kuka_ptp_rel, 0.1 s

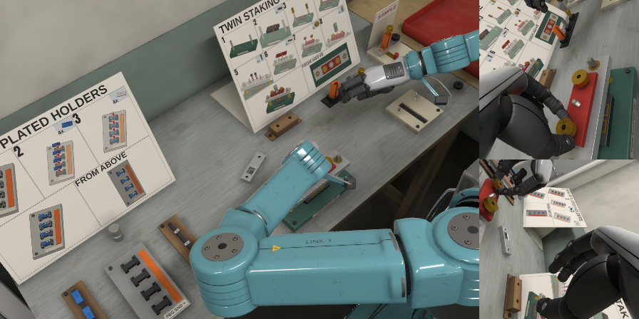R joints 66 54 -85 121 22 -27 24, 477 -89 172, 51 18 -84, 32 87 38, 33, tips 15 23 124, 24 71 125, 6 71 125. L joints 81 53 -103 124 42 -45 44, 412 128 114, 1 0 -100, -71 70 -1, 8, tips 10 -31 124, 19 -63 125, 7 -44 69. Torso joints 348. Base. Camera 29 614 1006, 46 -37 -81, -64 -77 -2

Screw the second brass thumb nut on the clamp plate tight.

L: GRIP(0.0)
L: SET_thumb({thumb_x -1.6, thumb_y -1.3, thumb_z 0.8})
